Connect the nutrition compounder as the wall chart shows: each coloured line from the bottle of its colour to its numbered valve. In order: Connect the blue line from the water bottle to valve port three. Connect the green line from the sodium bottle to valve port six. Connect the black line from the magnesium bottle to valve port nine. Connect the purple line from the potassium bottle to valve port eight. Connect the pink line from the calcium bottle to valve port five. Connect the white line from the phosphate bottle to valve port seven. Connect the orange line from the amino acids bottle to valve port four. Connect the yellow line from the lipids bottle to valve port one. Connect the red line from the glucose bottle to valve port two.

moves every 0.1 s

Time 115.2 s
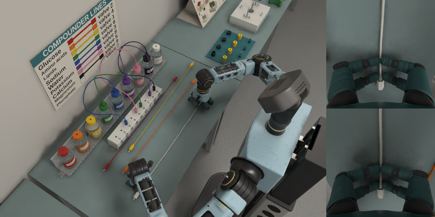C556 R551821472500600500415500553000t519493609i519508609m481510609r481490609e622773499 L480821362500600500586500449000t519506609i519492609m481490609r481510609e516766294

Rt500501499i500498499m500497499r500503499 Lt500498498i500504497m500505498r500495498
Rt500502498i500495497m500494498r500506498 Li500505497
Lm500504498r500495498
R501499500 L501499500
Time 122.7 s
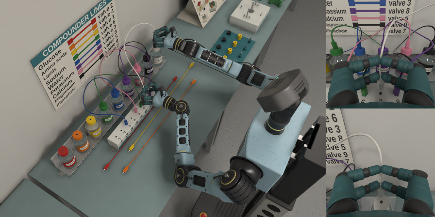C556 R491766545415503552553501585000t519494609i519507609m481509608r481491609e608783491 L478786470415504553553502585000t519506609i519493609m481491609r481509609e530796365

R502510499 L500511498e507504501
R501509499 L500509498e509505501
R501508499 L501508499e509505501
R501508498 L500508499e506503500
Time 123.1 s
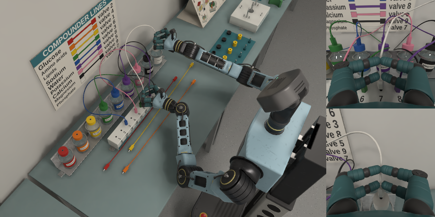C556 R491769545415504552553502585000t519494609i519507609m481509608r481491609e608784490 L478789470415504552552502585000t519506609i519493609m481491609r481509609e533797366

R500508498 L500508499e504502500
R500508499 L499509499i500505496
R499510500i500494496m500495497r500506496 L499511499500500500500t500496497i500506496m500506496r500494496
R498512500499501499500t500504497i500493495m500494496r500507495 L498513500i500507495m500507495r500493495
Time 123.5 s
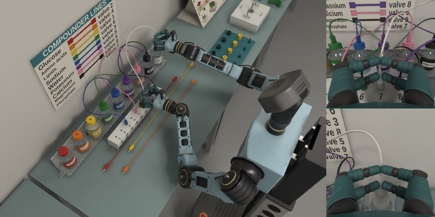C556 R492771544415503552552501585000t519494609i519507609m481509608r481491609e608785489 L478791470415504552552502585000t519506609i519493609m481491609r481509609e534798366

R498513501t500505497m500493496r500508495 L498513500t500495496i500508494m500508494r500492494
R497512501t500505496i500492494m500492495r500508494 L498512500i500509493m500509493r500491493
Ri500491493m500491494r500509493 Lt500494495m500510493
Rt500506496r500510493 Lr500491493
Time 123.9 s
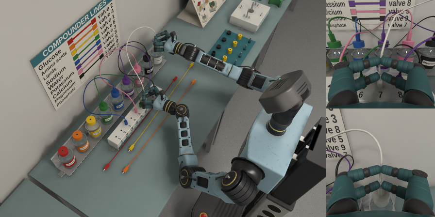C556 R492773544415504553553502585000t519494609i519507609m481509608r481491609e607786488 L479793470415503553553502585000t519506609i519493609m481491609r481508609e534798366

hold
R498508501500500500500r500509493 Li500509493
Rt500506495
L498508500500500500500
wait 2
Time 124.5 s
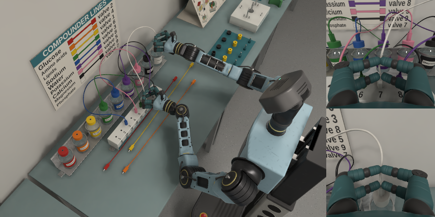C556 R492773544415504553553501585000t519494609i519507609m481509608r481492609e608786488 L479793470415503553553502585000t519506609i519493609m481492609r481508609e534798366

R498504501e502498502 L498504500
R499500500e503497503 L498501499
R499498500 L498499499
R500496500 L499497499
